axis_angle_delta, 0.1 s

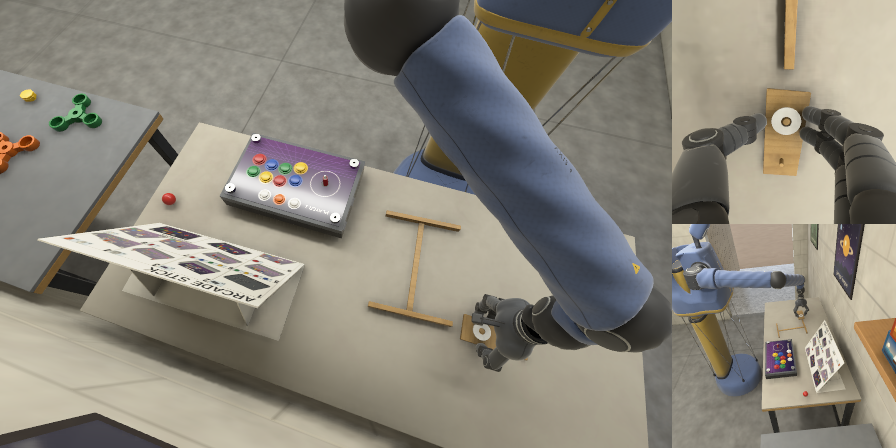R 797 100 30, -1 0 -100, -99 -13 1, 45, tips 0 -35 177, 15 33 178, -15 33 178. Base. Camera 971 -183 765, -36 -17 -92, -40 92 -1

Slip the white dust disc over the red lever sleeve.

position: 0.0 0.0 -0.1; rotation: -0.42 -0.88 0.21 0.2; gripper: 3.9; thumb: 0.0 0.5 -0.1; index: 0.0 -0.4 0.0; middle: 0.0 -0.4 0.0
base: 0.0 0.0 0.0
